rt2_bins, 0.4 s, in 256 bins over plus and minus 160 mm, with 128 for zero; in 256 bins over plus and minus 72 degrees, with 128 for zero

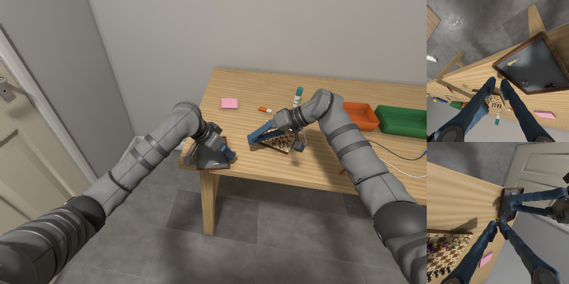R 663 0 86, 4 71 -71, -49 63 60, 4. L 611 75 50, 34 -45 -82, 63 76 -16, 12. Camera 99 17 629, 68 15 -71, 21 -98 0

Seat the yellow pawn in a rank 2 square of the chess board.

0 160 112 127 111 116 119 247 132 132 129 130 168 190 230
